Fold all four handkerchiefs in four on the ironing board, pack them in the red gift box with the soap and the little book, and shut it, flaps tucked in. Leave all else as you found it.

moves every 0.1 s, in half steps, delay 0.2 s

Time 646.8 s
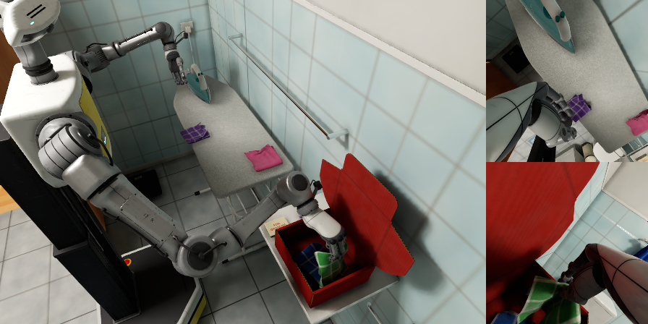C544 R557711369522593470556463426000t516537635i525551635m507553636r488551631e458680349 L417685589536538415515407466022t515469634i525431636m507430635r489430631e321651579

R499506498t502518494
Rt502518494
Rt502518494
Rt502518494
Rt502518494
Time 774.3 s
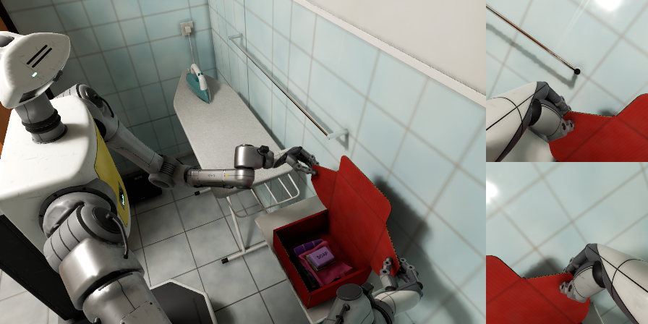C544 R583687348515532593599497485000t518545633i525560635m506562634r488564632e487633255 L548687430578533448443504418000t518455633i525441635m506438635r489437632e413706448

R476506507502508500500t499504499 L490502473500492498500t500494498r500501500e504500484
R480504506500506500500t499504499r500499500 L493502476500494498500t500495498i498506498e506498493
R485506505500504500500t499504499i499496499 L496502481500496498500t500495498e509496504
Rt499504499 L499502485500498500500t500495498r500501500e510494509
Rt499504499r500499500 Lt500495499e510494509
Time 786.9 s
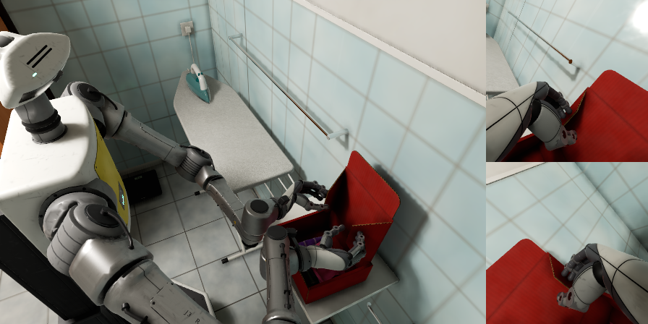C544 R564688370562514577578500438031t515527634i525574636m507575635r488575631e500642272 L551687401594535492492500400033t515474634i525424635m506425635r489425631e445684440

R502500482 L491500512
R503500480 L489500510
R503500480 L489500512
R503502480i500500499 L491500512i500500501
R502502484 L492500508
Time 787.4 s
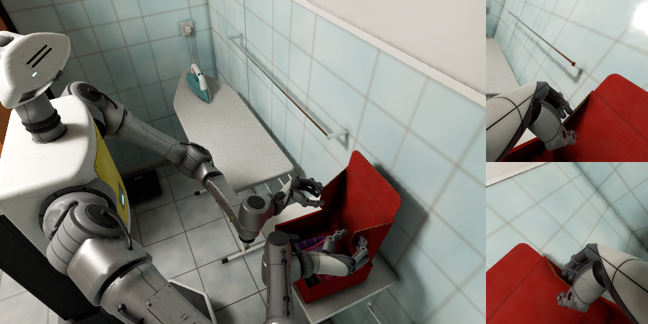C544 R565688367561514578579500438031t515527634i525573635m507575635r488575631e498640269 L549687405593535492492500400032t515474634i525425635m506425635r489425631e444685445

R501500486 L493500504
R500500490 L496500501
Li500500499
Ri500500501
hold
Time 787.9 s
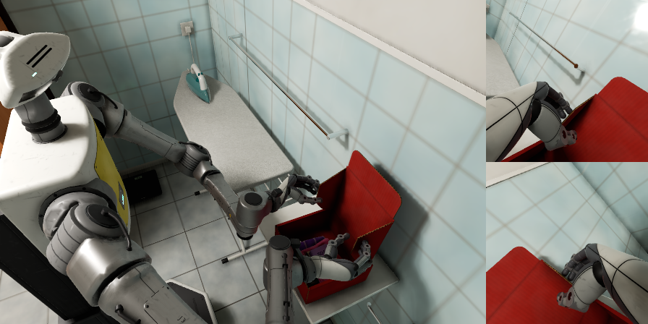C544 R565688364561514578579500438031t515527634i525574635m507575635r488575631e497640267 L548687406593535492492500400033t515474634i525424636m506425635r489425631e443686446

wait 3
Li500502499
hold
R500502498
Li500502500
hold
hold
L498500500
L498502501i500500501m500501500
L499502506t500496500i500501500r500504500
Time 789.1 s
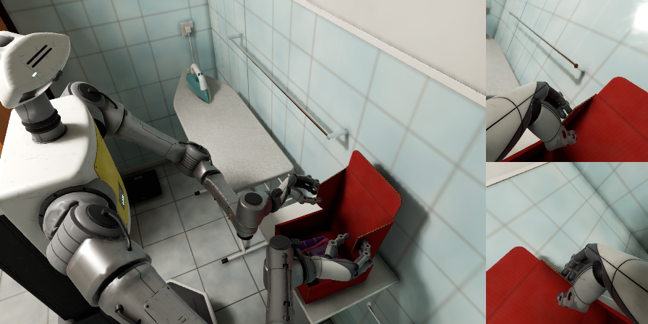C544 R565688364561514578579500438032t515527634i525575636m507575635r488575631e497640267 L548687406593535492492500400033t515474634i525424635m506425635r489425631e443686446

L500502510t500493499i500503499m500501500r500505500
L504502511t500494499
Ri500499499 L508504510t500495499i500503500m500502500r500503500
L512504509t500497499
L515504508t500498500i499503500m500502500r500502500e509488512
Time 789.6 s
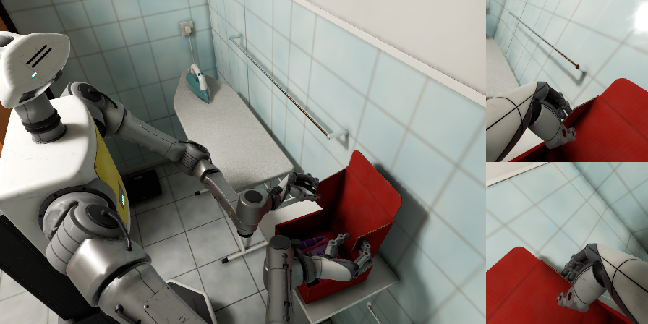C544 R565688364561514578579500438032t515527634i525575636m507575635r488575631e497640267 L548688409593535492492500400025t516467633i525427635m506426635r489429631e442686448

L511502505t500498500m500502500r500502500
R499500498 L508502502t500498500i500502500
Lt500498500i500502500m500502500r500502500
L500500498t500498500i500502500m500502500
Ri500499500 Lt500498500i500503500m500502500r500502500
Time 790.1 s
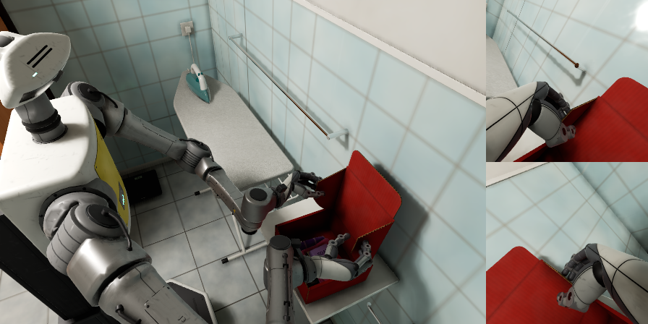C544 R566688364561514578579500438032t515527634i525575635m507575635r488575631e497640267 L551689412593535493492500400018t516464633i524430635m506429635r489432631e443684449

Lt500498500m500502500r500502500
Ri500499501 Lt500498500i500503500m500502500r500502500
Lt500498500i500503499m500502500r500502500
Lt500498500i500503499m500502500r500502500
Lt500498500i500504499m500502500r500502500
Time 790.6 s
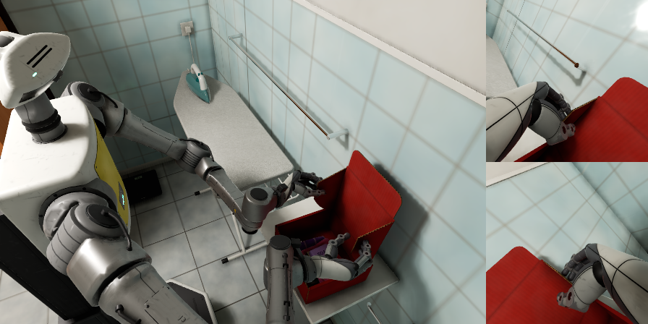C544 R565688364561514578579500438032t515527634i525574636m507575635r488575631e497640267 L551689412593535493492500400011t517460633i525433635m506433635r489436631e443684449

Lt500498500
Lt500498499m500502499r500502500
Ri500500499 Lt500498499i500504499
Lt499499500m500501500
Lt499500500
Lt499500500
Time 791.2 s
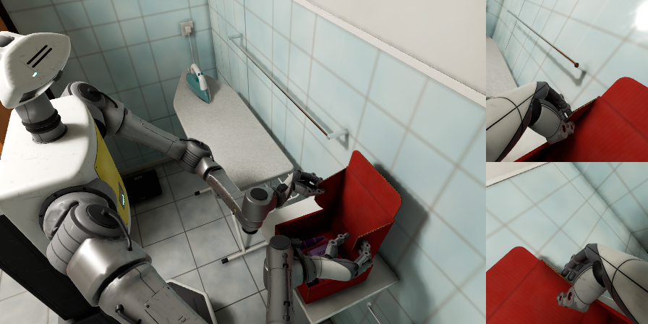C544 R565688364561514578579500438032t515527634i525574635m507575635r488575631e497640267 L551689412593535492492500400006t517458633i525435635m506436634r489439631e443684449

Lt499502500i499501500r500501500
Lt499502501
hold
Lt500499500i500502500
Ri500500501 Lt500497499i500503499m500501500
Lt500496499i500504499
Lt500496499
Lt499500500i500502500
Lt499500500i500503499m500501500r500501500
L499500498t499499500
Ri500499499 Lt500498500
Li499503499
Lt500497499m500501500r500501500
Lt500497499i499504499
Lt500497499
Lt500497499
